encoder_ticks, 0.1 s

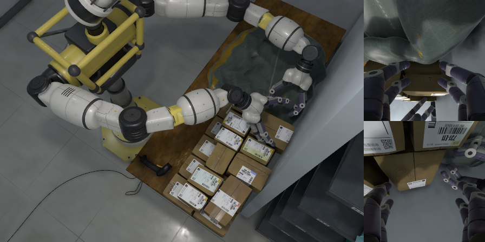R joints 99 -12 -105 58 64 -46 -12, 952 319 228, 68 36 -64, -26 93 25, 202, tips 29 -114 236, 29 117 235, -29 117 235, -29 -116 235. L joints 82 43 -79 48 -60 82 11, 919 472 124, 10 -61 -79, 99 16 0, 90, tips 29 58 235, 29 -57 235, -29 -58 235, -29 58 235. Torso joints 576. Camera 1047 -453 1753, -29 28 -92, 76 65 -4
3173,1914,855,2703,2780,1520,1915,202,29,-114,236,29,117,235,-29,117,235,-29,-116,235,2981,2540,1147,2597,1360,2978,2176,90,29,58,235,29,-57,235,-29,-58,235,-29,58,235,576

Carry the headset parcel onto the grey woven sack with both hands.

3159,1922,870,2697,2800,1541,1887,202,29,-117,235,29,116,235,-29,116,235,-29,-116,235,2982,2539,1147,2599,1358,2975,2178,90,29,58,235,29,-58,235,-29,-58,235,-29,58,235,576
